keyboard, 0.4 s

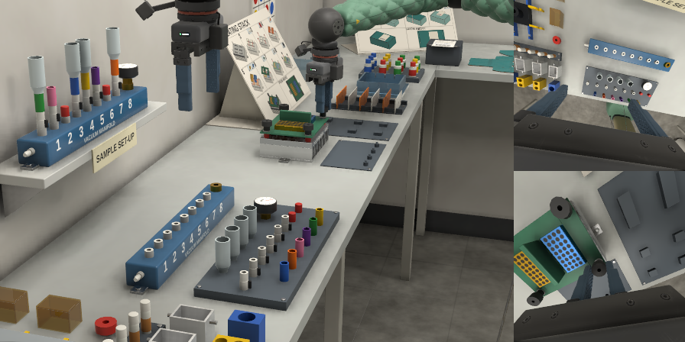R 172 584 2115, 0 100 0, 56 0 83, 25. L -91 349 1340, 0 100 0, 31 0 95, 110. Base. Camera 678, 0 34 94, 100 0 0

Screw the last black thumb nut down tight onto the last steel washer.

R> e46 x9
